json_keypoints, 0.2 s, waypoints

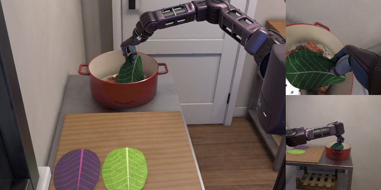R 556 -408 142, -6 3 -100, 88 -48 -7, 2, tips 12 24 105, 20 39 104, 6 38 105, -9 36 47, -18 35 43. Base. Camera 449 800 763, 3 -84 -55, -100 -5 2
{"arm": {"points": [562.8, -412.1, 261.4, 546.3, -403.0, 142.4, 565.4, -413.4, 141.0], "thumb": [12.4, 23.8, 104.7], "index": [19.8, 38.6, 104.4], "middle": [6.1, 37.7, 105.0], "ring": [-8.5, 36.3, 47.1], "little": [-18.2, 34.9, 42.7]}, "base": [0.0, 0.0, 0.000]}

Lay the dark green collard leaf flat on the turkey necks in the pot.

{"arm": {"points": [585.6, -424.7, 238.4, 567.6, -415.3, 119.8, 585.1, -424.8, 118.0], "thumb": [14.3, 39.8, 100.0], "index": [17.9, 33.6, 102.3], "middle": [4.4, 32.2, 101.5], "ring": [-8.7, 36.5, 47.0], "little": [-17.6, 34.1, 43.3]}, "base": [-0.1, 0.0, 0.000]}
